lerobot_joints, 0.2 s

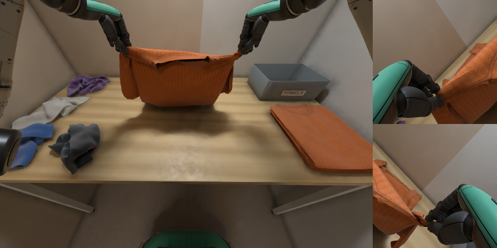R joints 86 44 -39 99 60 -83 22, 622 -184 302, 25 8 -97, 92 30 26, 0, tips 14 44 123, 23 53 126, 5 41 123, -12 47 122, -28 49 109. L joints 80 38 -28 99 54 -89 17, 623 196 303, 25 -8 -96, -92 29 -26, 0, tips 17 -43 125, 22 -57 127, 4 -46 125, -12 -47 121, -28 -49 109. Torso joints 181. Base. Head 0 34. Camera 177 0 425, 69 0 -72, 0 -100 0
{"right_j1.pos": 85.7, "right_j2.pos": 43.7, "right_j3.pos": -38.8, "right_j4.pos": 99.1, "right_j5.pos": 59.7, "right_j6.pos": -83.1, "right_j7.pos": 21.7, "right_grip.pos": 0, "right_thumb_x.pos": 14.4, "right_thumb_y.pos": 44.2, "right_thumb_z.pos": 123.1, "right_index_x.pos": 23.3, "right_index_y.pos": 52.8, "right_index_z.pos": 126.5, "right_middle_x.pos": 4.5, "right_middle_y.pos": 41.5, "right_middle_z.pos": 122.5, "right_ring_x.pos": -12.4, "right_ring_y.pos": 47.3, "right_ring_z.pos": 121.6, "right_little_x.pos": -27.9, "right_little_y.pos": 48.6, "right_little_z.pos": 109.3, "left_j1.pos": 79.6, "left_j2.pos": 38.2, "left_j3.pos": -28.1, "left_j4.pos": 98.7, "left_j5.pos": 53.6, "left_j6.pos": -88.8, "left_j7.pos": 17.0, "left_grip.pos": 0, "left_thumb_x.pos": 17.4, "left_thumb_y.pos": -43.4, "left_thumb_z.pos": 124.9, "left_index_x.pos": 21.7, "left_index_y.pos": -57.4, "left_index_z.pos": 127.2, "left_middle_x.pos": 3.7, "left_middle_y.pos": -46.1, "left_middle_z.pos": 124.7, "left_ring_x.pos": -12.4, "left_ring_y.pos": -46.6, "left_ring_z.pos": 121.1, "left_little_x.pos": -27.6, "left_little_y.pos": -49.0, "left_little_z.pos": 109.0, "t1.pos": 180.7, "forward.pos": 0.0, "left.pos": 0.0, "turn_left.pos": 0.0, "pan.pos": 0.0, "tilt.pos": 34.5}

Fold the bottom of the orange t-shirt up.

{"right_j1.pos": 86.7, "right_j2.pos": 41.8, "right_j3.pos": -39.5, "right_j4.pos": 95.0, "right_j5.pos": 58.7, "right_j6.pos": -81.7, "right_j7.pos": 19.7, "right_grip.pos": 0, "right_thumb_x.pos": 22.0, "right_thumb_y.pos": 82.2, "right_thumb_z.pos": 98.5, "right_index_x.pos": 17.3, "right_index_y.pos": 23.9, "right_index_z.pos": 111.5, "right_middle_x.pos": 5.7, "right_middle_y.pos": 34.6, "right_middle_z.pos": 118.3, "right_ring_x.pos": -12.3, "right_ring_y.pos": 47.8, "right_ring_z.pos": 121.9, "right_little_x.pos": -27.9, "right_little_y.pos": 48.6, "right_little_z.pos": 109.3, "left_j1.pos": 81.1, "left_j2.pos": 36.3, "left_j3.pos": -29.2, "left_j4.pos": 94.2, "left_j5.pos": 52.9, "left_j6.pos": -87.2, "left_j7.pos": 14.7, "left_grip.pos": 0, "left_thumb_x.pos": 21.9, "left_thumb_y.pos": -86.3, "left_thumb_z.pos": 97.1, "left_index_x.pos": 19.0, "left_index_y.pos": -28.0, "left_index_z.pos": 113.1, "left_middle_x.pos": 5.8, "left_middle_y.pos": -35.1, "left_middle_z.pos": 118.0, "left_ring_x.pos": -12.4, "left_ring_y.pos": -47.3, "left_ring_z.pos": 121.2, "left_little_x.pos": -27.6, "left_little_y.pos": -49.6, "left_little_z.pos": 109.0, "t1.pos": 180.7, "forward.pos": -14.8, "left.pos": 0.0, "turn_left.pos": -0.1, "pan.pos": -0.1, "tilt.pos": 34.4}
